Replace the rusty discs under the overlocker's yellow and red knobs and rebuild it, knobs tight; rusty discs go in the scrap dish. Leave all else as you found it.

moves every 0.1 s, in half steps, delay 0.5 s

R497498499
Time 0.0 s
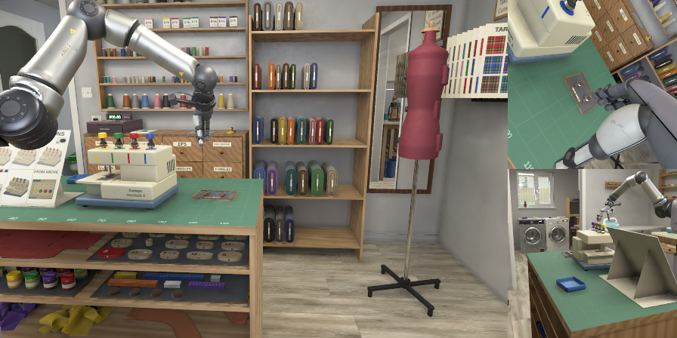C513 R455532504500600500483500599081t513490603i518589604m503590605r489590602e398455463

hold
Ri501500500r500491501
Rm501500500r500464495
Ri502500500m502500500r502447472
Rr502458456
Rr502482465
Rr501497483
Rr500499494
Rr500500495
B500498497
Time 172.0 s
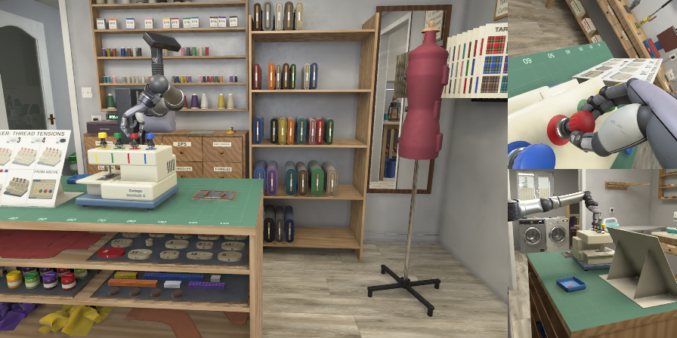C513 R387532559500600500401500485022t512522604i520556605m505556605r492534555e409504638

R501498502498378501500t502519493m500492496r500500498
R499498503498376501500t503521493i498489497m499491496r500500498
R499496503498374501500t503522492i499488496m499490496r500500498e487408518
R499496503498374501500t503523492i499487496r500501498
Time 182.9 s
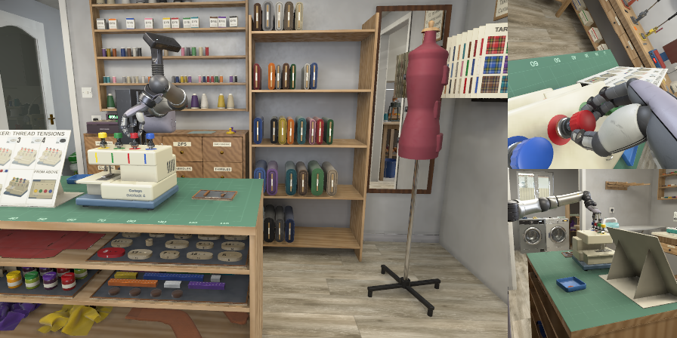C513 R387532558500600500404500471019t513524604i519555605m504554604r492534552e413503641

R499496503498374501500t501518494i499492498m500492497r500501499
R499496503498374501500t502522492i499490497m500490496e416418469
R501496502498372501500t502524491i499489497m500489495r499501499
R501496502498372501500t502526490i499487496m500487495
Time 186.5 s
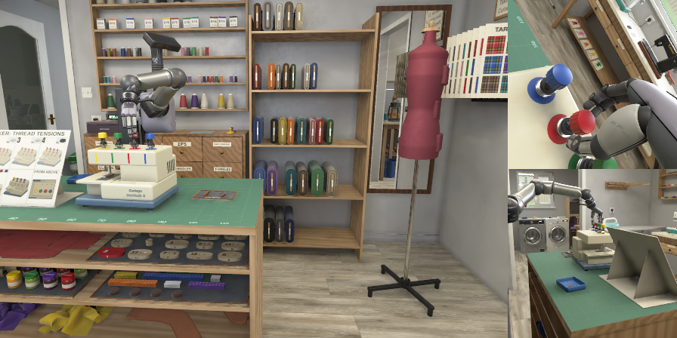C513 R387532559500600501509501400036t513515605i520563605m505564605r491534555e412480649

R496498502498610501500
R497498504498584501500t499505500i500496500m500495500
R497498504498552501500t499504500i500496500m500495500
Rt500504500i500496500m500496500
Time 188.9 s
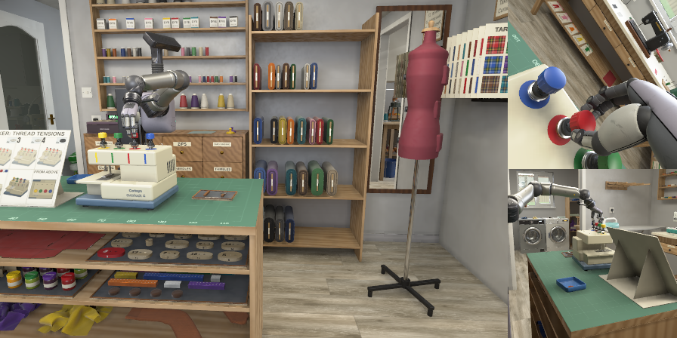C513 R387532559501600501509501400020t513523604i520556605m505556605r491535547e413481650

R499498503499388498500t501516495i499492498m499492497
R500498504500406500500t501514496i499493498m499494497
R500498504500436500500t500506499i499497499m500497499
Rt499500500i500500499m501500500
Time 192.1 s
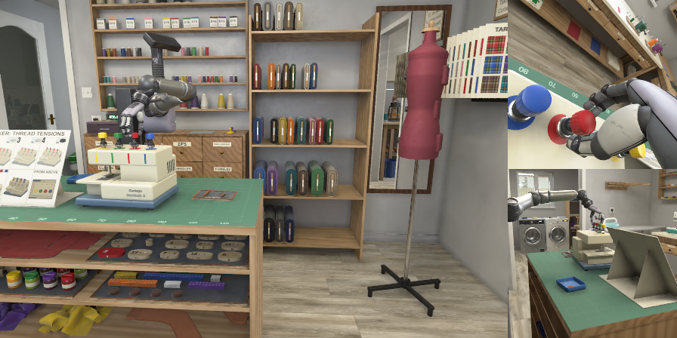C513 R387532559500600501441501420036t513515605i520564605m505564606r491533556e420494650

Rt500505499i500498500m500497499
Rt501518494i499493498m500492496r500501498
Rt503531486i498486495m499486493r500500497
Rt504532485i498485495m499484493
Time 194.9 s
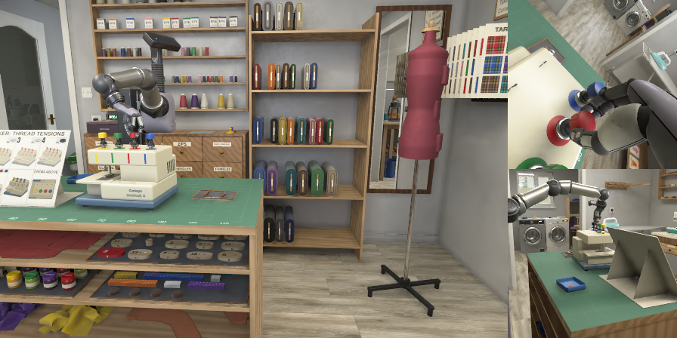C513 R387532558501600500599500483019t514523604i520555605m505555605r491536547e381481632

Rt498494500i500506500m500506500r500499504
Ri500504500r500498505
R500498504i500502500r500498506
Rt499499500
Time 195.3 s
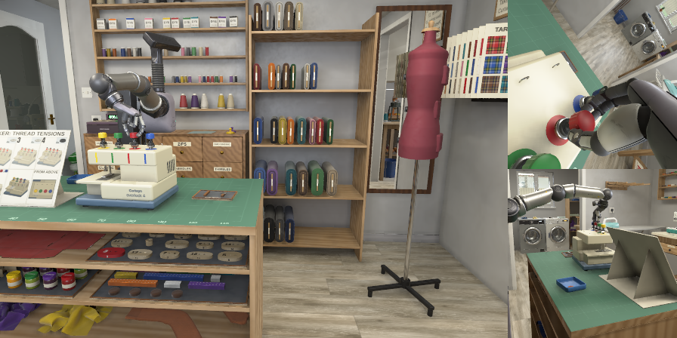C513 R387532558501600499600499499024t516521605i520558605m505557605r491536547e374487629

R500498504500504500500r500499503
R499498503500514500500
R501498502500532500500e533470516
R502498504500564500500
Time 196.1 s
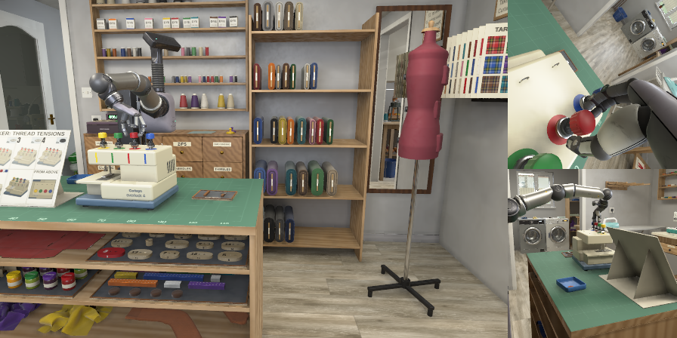C513 R387532558500600500600500495036t513514605i519563605m505563605r491533555e375487629

R498500505501630502500e611506562
R499500503501630502500
R501500502498630501500
R501498502498630501500e600592531
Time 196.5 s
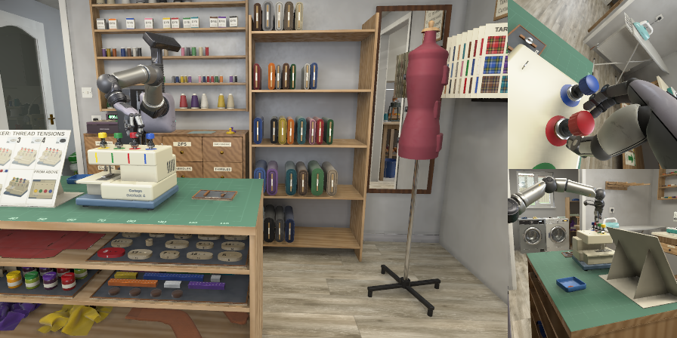C513 R387532558501600500583500445036t513514605i520563605m505563605r491533555e387476636

R501498502498630501500
R501498502498630501500
R500500500498630501500e518608475
R498500501497632499500
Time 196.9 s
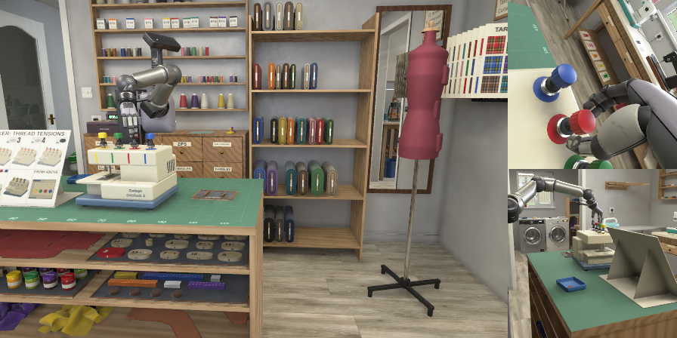C513 R387532559500600501522501403036t513514605i520563605m505563605r491533555e405475647

R498498501498630501500t500505500i500496500m500495500
R497498504498614501500t500506500
R497496504498590501500i500496500m500495500
R497498504498558501500t500505500i500496500m500495500
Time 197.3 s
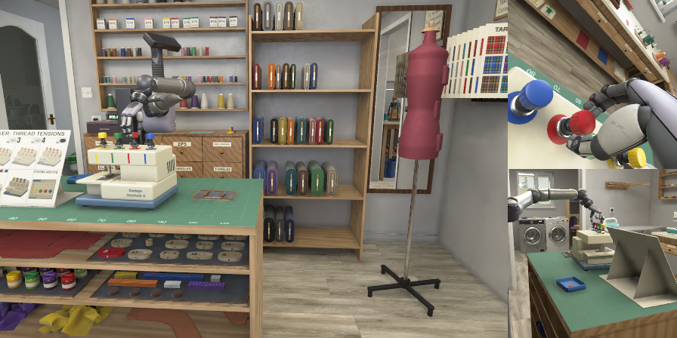C513 R387532559500600501450501413036t513514605i520563605m505563605r491533555e419490651

Rt500504500i500496500
Rt500508498i500497499m500496498
Rt502520494i499492498m500491496r500500498
R499498503t503526490i499489497m500489495
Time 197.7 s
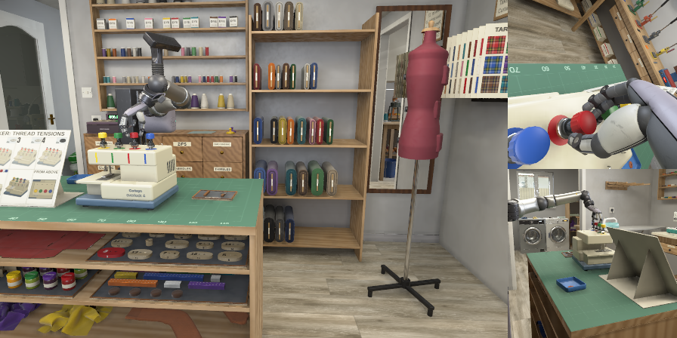C513 R387532558500600501406500467028t513519605i519560605m505559605r491533555e415502643

Rr500500497
R497496504500488500500t504525491i499488496m500488495
R496496502500466500500t504525490i498487496m500487495r500500498e531508525
R498498501500436500500r500500498
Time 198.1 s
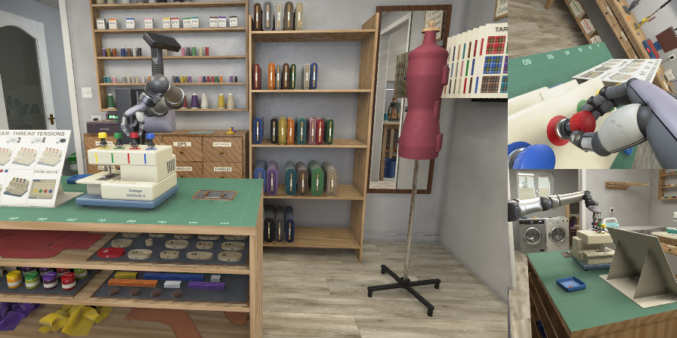C513 R387532558500600500401500485021t512522605i520556605m505556605r491533555e409502638

R498496501499408498500t503523492i498490497m499489496r500500498
R499498503499388498500t503520494i499492498m499491497r500501498e553468558
R499498503498378501500t502517495i499493498m500493497r500501498
R499498503496374502500t502513496i499495499m500494498r500501498
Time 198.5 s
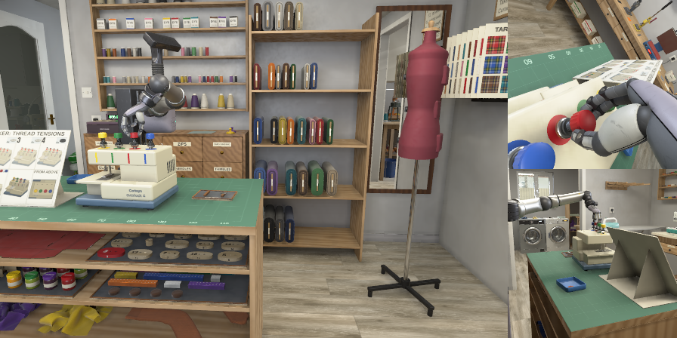C513 R387532559500600500402500481019t512523604i520555605m505555605r491533552e409502638

R499496503496374502500t501510497i500496499m500496499e476394519
R499496503497374504500t500509498r500501499
R499498503499374503500t500512497i500494498m500495498r500501499
R499498503498374501500t500514496i499493498m500493497r500501499e399418467
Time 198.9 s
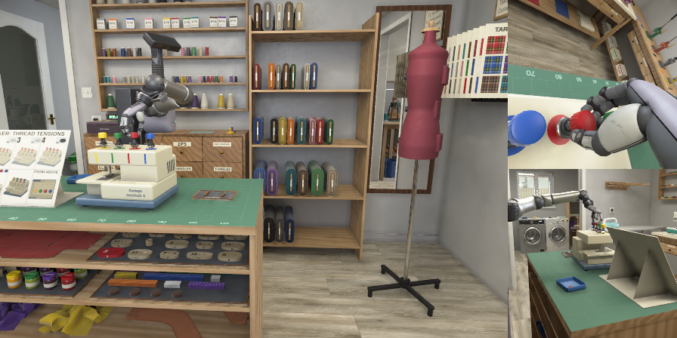C513 R387532559502600501425502434019t513523604i520556605m505554605r491534550e418500646

R499496503498372501500
R501496502497372499500t501516495i499492498
R501496502497372499500t501517495m500492497e391500437
R501496502497372499500t501518494
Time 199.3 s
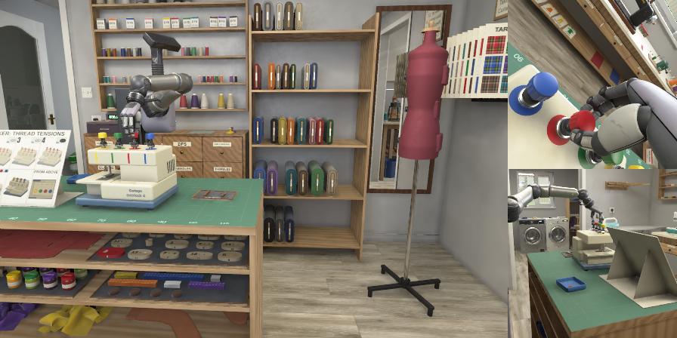C513 R387532559501600501488501401020t513522604i520556605m505555605r491535548e417484651

R502496504498372501500
R500498504498384501500t501517495
R500496504500402500500
R500496504500430500500t500509498i499496499m500497499
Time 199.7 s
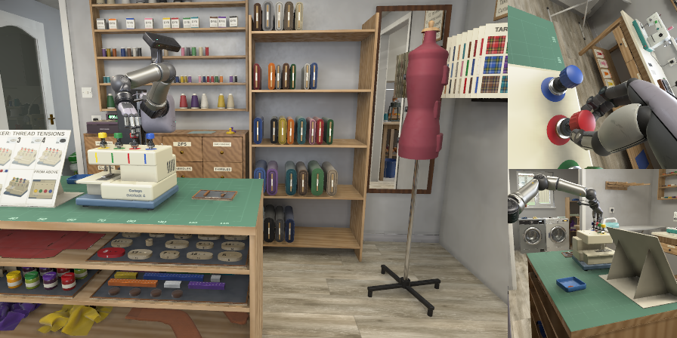C513 R387532558500600501558501418020t513523604i520556605m505554605r491536547e399472645

Rt499500500i500499500m500499500
R501496506500484500500t500498500i500501500m500501500
Rt500497500i500502500m500503500
Rt500497500i500504500m500504500
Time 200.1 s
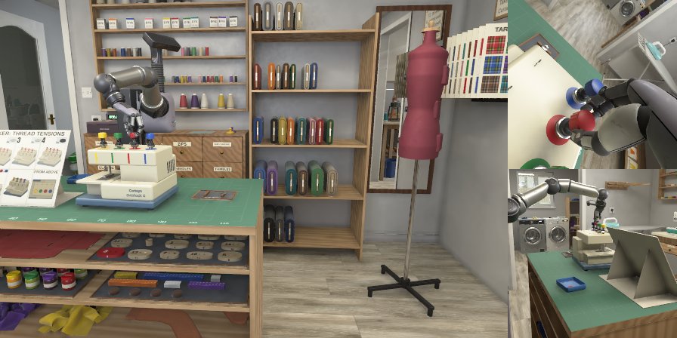C513 R387532558500600500597500476019t514523604i520556605m505554605r491536547e382478634

Rt500495500i500506500m500507500r500499502
Rt499495500m500506500r500499504
Rt499497500r500499504
Rr500499505
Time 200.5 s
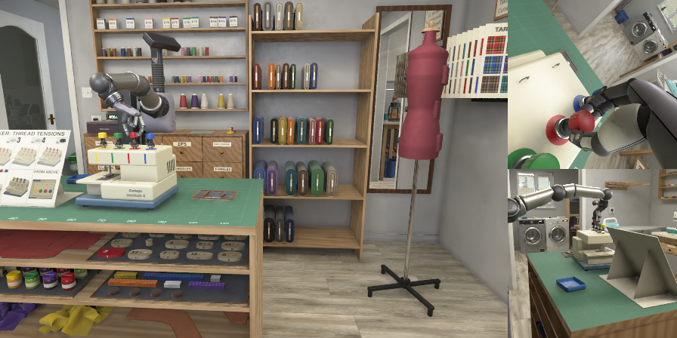C513 R387532558500600500600500499023t514521605i520557605m505556606r491536547e374487629

Rr500499504
R499498503500506500500r500499503
R499498503500518500500r500500502
R501498502500544500500e543452527
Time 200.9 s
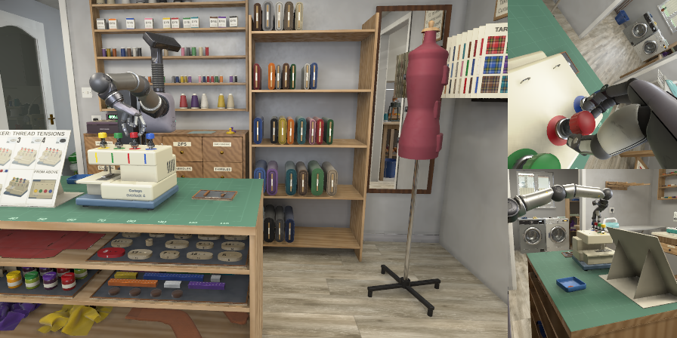C513 R387532558500600500600500500035t513516605i520563605m505563605r491535550e373488629

R502498504498578501500
R503498505498606501500e592424560
R501498506498622501500
R499500507500628500500
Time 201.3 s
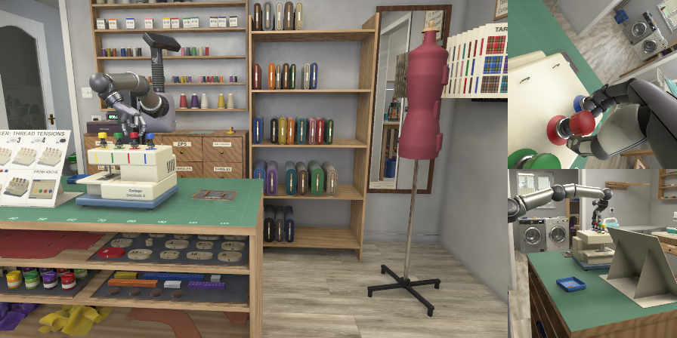C513 R387532558500600501600500498036t513515605i520563605m505564605r491534554e374488629

R498500505500628500500e609486563
R499500503500628500500
R499500503501630502500
R501500502500630500500e609576540
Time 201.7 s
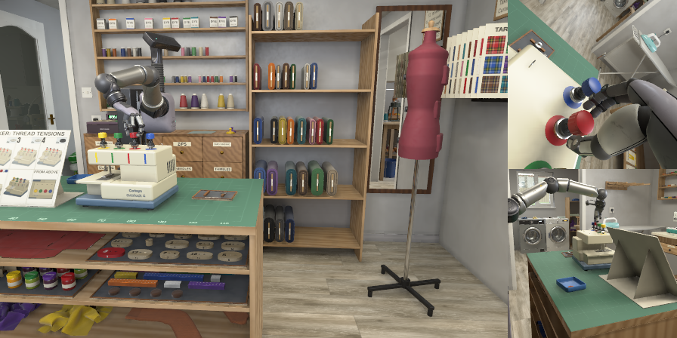C513 R387532558500600500589500454036t513515605i520563605m505564605r491534555e383477635

R501498502498630501500
R503498501498630501500
R503498501498630501500e543620487
R501500502498632501500
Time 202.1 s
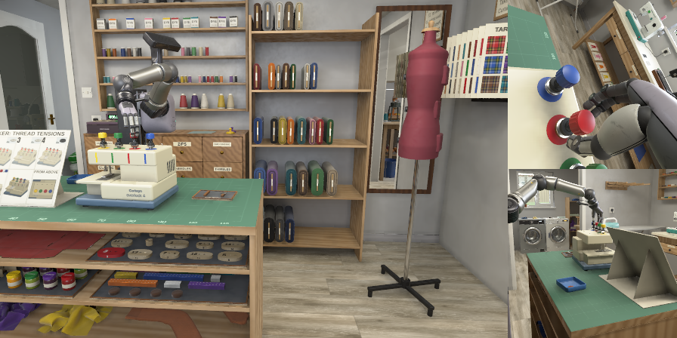C513 R387532559500600501534501406036t513515605i520563605m505564605r491534555e401472646

R498500501498632501500
R496498502498624501500t500506500i500495500m500495500
R495496503498606501500
R496496505498578501500t500505500i500495500m500495500
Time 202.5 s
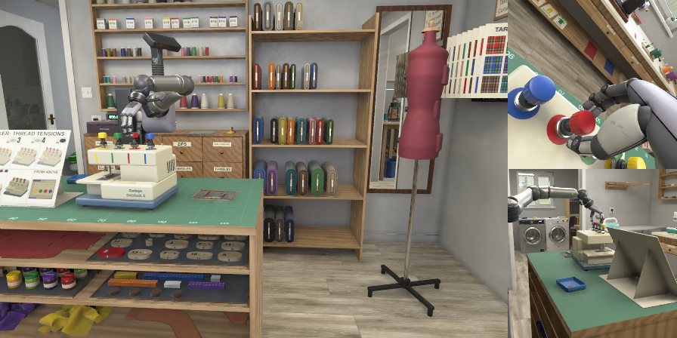C513 R387532559500600501460501408036t513515605i520563605m505564605r491534555e418486651

R497498504498546501500t500505500i500495500m501495500
Rt500509498i499496499m500496498
Rt502522492i498490497m500490496r500500498
Rt504534484i498484494m499484492
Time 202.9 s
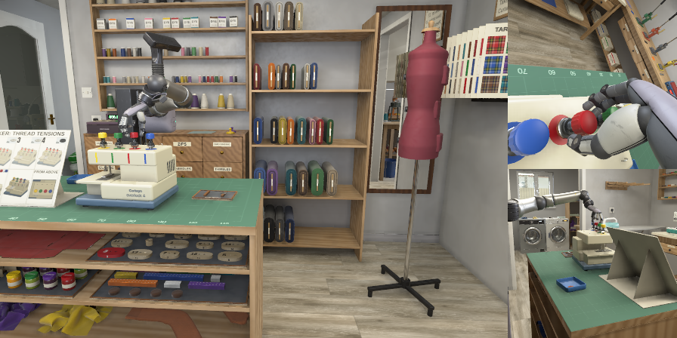C513 R387532558500600501409501459031t513518605i520561605m505561606r491534555e417501645

Rt505534484i498483494m499484493r500500498
R497496504499496498500i498482494m500484493r500500498
R497496504499480498500t504530486i497484494r500500498e519506510
R497496504500456500500t503527489i497487496m500487495r500500498
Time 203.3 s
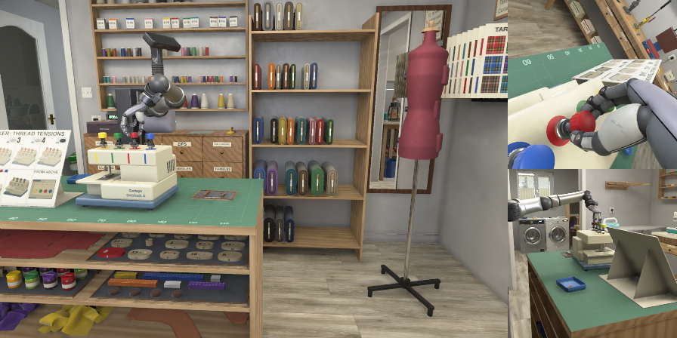C513 R387532558499600500401499485022t512522605i520557605m505557605r491534555e409501638

R499496503500424500500t502522492i498490497m499490496r500500498
R499496503500398500500t502517495i499492498m499492498r500500498e558476560
R497496504500382500500t501514496i499493498m500494498r500501498
R497496504498376501500t501511497i499495499m501495499r500501498e521428545
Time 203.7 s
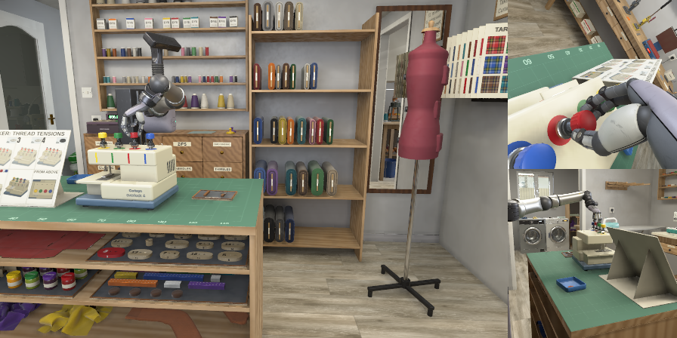C513 R387532558500600500401500484019t513524604i521555605m505556605r491534552e409501638

R497498504498374501500t501509498i499496499m501496499r500501498
R497496504496374502500t501511497i499495498r500501498e461392511
R499498503496374502500t501513496i499494498m500494498
R499498503496374502500t500514495i498492498r500501499
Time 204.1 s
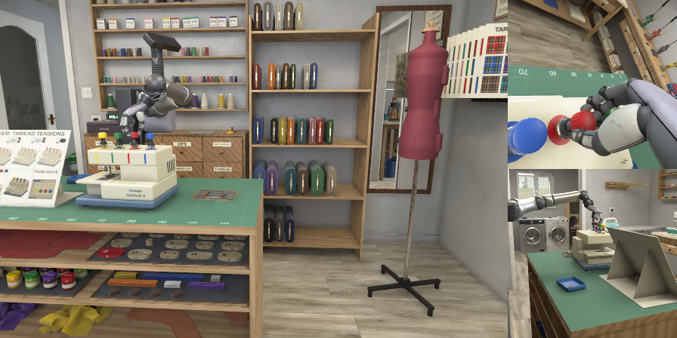C513 R387532558501600501418501443020t513524604i521556605m504556605r491534550e417501645

R499496503498374501500t501519494i498490498m500491497e392426462
R499496503498374501500t501521493i498488497m500490496
R499496503498372501500t501522492m500489495
R501496502498372501500t501521493m500490496e392514435
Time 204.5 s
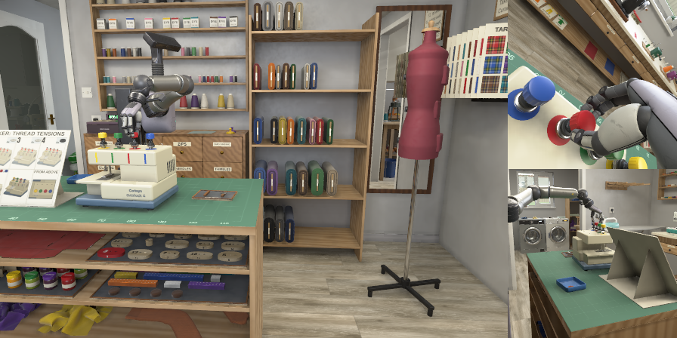C513 R387532559501600501477501403021t513523604i520556605m505556605r491536547e418486651

R499496503498372501500t500519494i498490497m500491497
R499496503498376501500t500518494m500492497
R499496503499390498500t500517495i499492498m500493498
R499498503500410500500t500513496i499494498m500495498
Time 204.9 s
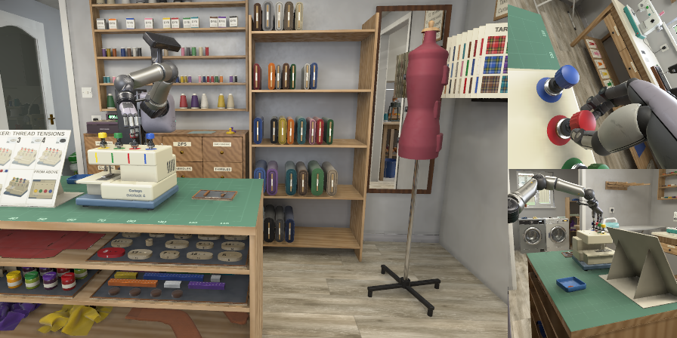C513 R387532558500600501548501412019t514524604i520556605m505556605r491536547e401472646

R500498504500442500500t500505499i500498499m500498499
R500496504t500499500i499500500m500501500
Rt499498500i500501500m500502500
Rt499497500i500502500m500503500
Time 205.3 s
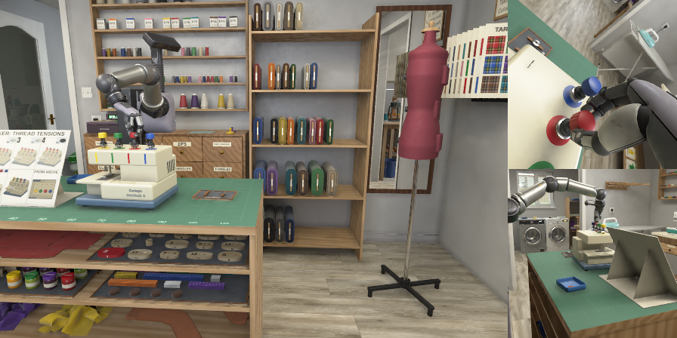C513 R387532558500600500594500467020t513523604i520556605m504555605r491536547e384476636

Rt499496500i500504500m500504500
Rt499494500i500506500m500506500r500499503
Ri500504500m501504500r500499504
Rr500499504
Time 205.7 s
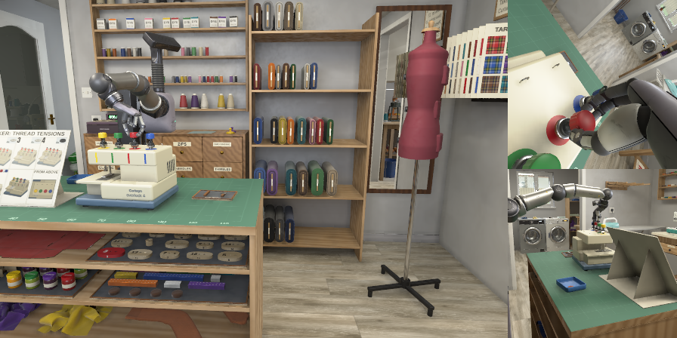C513 R387532558500600500600500499023t514522605i520558605m504557605r491536547e373487629

Rr500499505
hold
R502498504500510500500r500499503
R502498504500526500500r500499502
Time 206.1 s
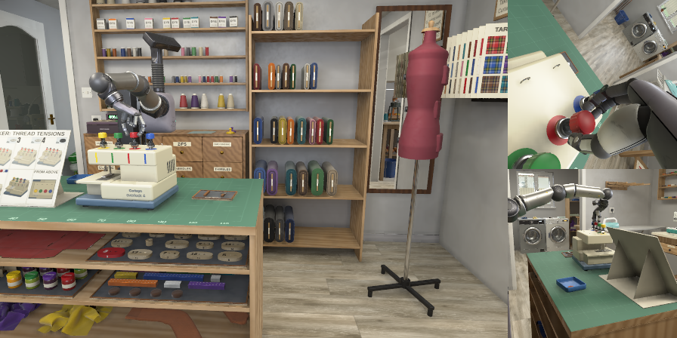C513 R387531558500600500600500499033t513517605i520563605m504562605r491536548e373487629

R502498504500558500500e554438535
R502498504498590501500
R500498504498614501500
R500498504501624502500e599444568
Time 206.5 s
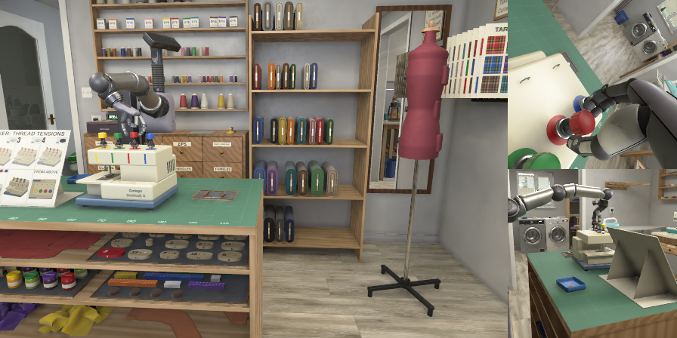C513 R387531558500600500600500499036t513515605i520564605m505563605r491534554e373487629

R498500505500628500500
R498500505500630500500e614498563
R500500504500630500500
R502498504500630500500
